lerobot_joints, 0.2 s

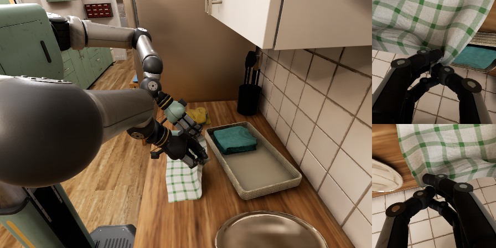R joints 91 28 -115 118 -48 -51 77, 561 -48 1073, 67 18 -72, -7 98 19, 0, tips 0 -7 144, 23 -7 143, 0 8 149, -23 -5 144. L joints 74 44 -95 122 -48 -53 59, 560 94 1078, 66 -20 -72, 4 97 -23, 0, tips 0 6 144, 23 2 144, 0 -12 148, -23 6 143. Torso joints 916. Base. Camera 524 -529 1524, 0 84 -55, 100 -3 -4
{"right_j1.pos": 91.3, "right_j2.pos": 28.4, "right_j3.pos": -115.1, "right_j4.pos": 118.2, "right_j5.pos": -47.8, "right_j6.pos": -51.3, "right_j7.pos": 77.0, "right_grip.pos": 0, "right_thumb_x.pos": 0.0, "right_thumb_y.pos": -6.6, "right_thumb_z.pos": 143.9, "right_index_x.pos": 23.0, "right_index_y.pos": -6.9, "right_index_z.pos": 143.2, "right_middle_x.pos": 0.0, "right_middle_y.pos": 8.5, "right_middle_z.pos": 149.4, "right_ring_x.pos": -23.0, "right_ring_y.pos": -5.3, "right_ring_z.pos": 143.7, "left_j1.pos": 74.4, "left_j2.pos": 43.8, "left_j3.pos": -95.2, "left_j4.pos": 121.7, "left_j5.pos": -47.7, "left_j6.pos": -53.0, "left_j7.pos": 58.7, "left_grip.pos": 0, "left_thumb_x.pos": 0.0, "left_thumb_y.pos": 5.6, "left_thumb_z.pos": 143.7, "left_index_x.pos": 23.0, "left_index_y.pos": 2.2, "left_index_z.pos": 144.2, "left_middle_x.pos": 0.0, "left_middle_y.pos": -11.7, "left_middle_z.pos": 148.2, "left_ring_x.pos": -23.0, "left_ring_y.pos": 5.8, "left_ring_z.pos": 142.6, "t1.pos": 916.0, "forward.pos": 0.0, "left.pos": 0.0, "turn_left.pos": 0.0}

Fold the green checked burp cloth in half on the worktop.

{"right_j1.pos": 92.9, "right_j2.pos": 28.4, "right_j3.pos": -113.0, "right_j4.pos": 118.2, "right_j5.pos": -51.9, "right_j6.pos": -48.5, "right_j7.pos": 79.4, "right_grip.pos": 0, "right_thumb_x.pos": 0.0, "right_thumb_y.pos": 3.2, "right_thumb_z.pos": 138.9, "right_index_x.pos": 23.0, "right_index_y.pos": -6.3, "right_index_z.pos": 144.0, "right_middle_x.pos": 0.0, "right_middle_y.pos": -7.4, "right_middle_z.pos": 142.9, "right_ring_x.pos": -23.0, "right_ring_y.pos": -6.0, "right_ring_z.pos": 143.2, "left_j1.pos": 76.3, "left_j2.pos": 43.0, "left_j3.pos": -93.0, "left_j4.pos": 121.5, "left_j5.pos": -54.3, "left_j6.pos": -50.2, "left_j7.pos": 63.3, "left_grip.pos": 0, "left_thumb_x.pos": 0.0, "left_thumb_y.pos": -6.9, "left_thumb_z.pos": 136.9, "left_index_x.pos": 23.0, "left_index_y.pos": 4.0, "left_index_z.pos": 142.7, "left_middle_x.pos": 0.0, "left_middle_y.pos": 3.0, "left_middle_z.pos": 142.3, "left_ring_x.pos": -23.0, "left_ring_y.pos": 5.8, "left_ring_z.pos": 142.7, "t1.pos": 916.1, "forward.pos": 0.0, "left.pos": 0.0, "turn_left.pos": 0.0}
